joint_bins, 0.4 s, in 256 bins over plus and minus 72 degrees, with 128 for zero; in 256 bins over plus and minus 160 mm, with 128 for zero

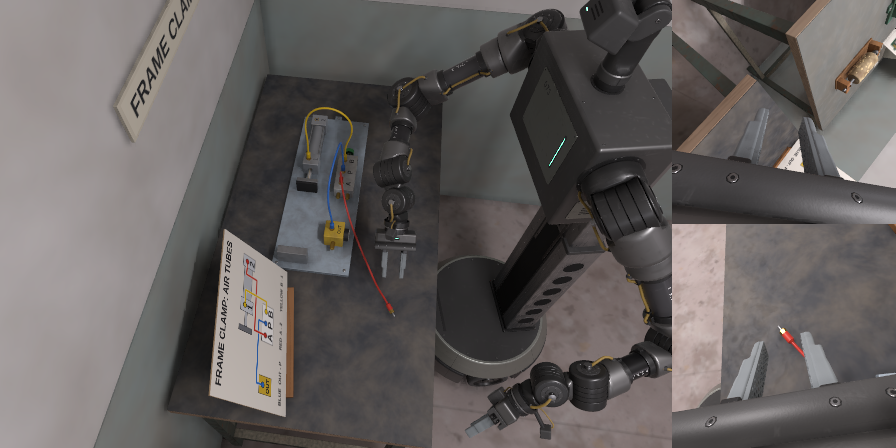R joints 56 8 -88 84 -37 -18 -119, 467 143 129, 10 69 -72, 99 -15 0, 36. L joints -38 29 34 119 -28 -38 -26, 333 565 139, 70 27 -66, 55 38 74, 34. Torso joints 890. Base. Camera 677 749 1389, -4 -53 -85, -100 8 0

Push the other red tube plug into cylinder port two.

124 114 121 98 135 145 111 84 128 128 128 129 128 128 128 79 128 128 128 128
